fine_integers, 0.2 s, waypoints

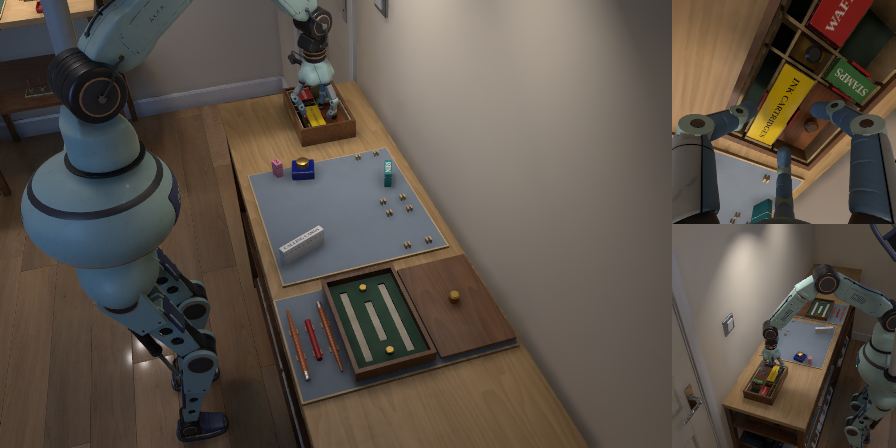R 512 237 76, 1 4 -100, 100 1 1, 66, tips 0 -41 146, 36 20 146, -36 21 146. Base. Camera 182 -1165 952, 19 72 -67, 96 -28 -3
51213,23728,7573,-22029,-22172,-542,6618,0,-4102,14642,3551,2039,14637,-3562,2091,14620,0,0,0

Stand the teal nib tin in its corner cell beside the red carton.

51872,21826,8473,-22320,-21885,-545,4384,0,-2902,14642,2610,1473,14635,-2620,1526,14618,0,4,0
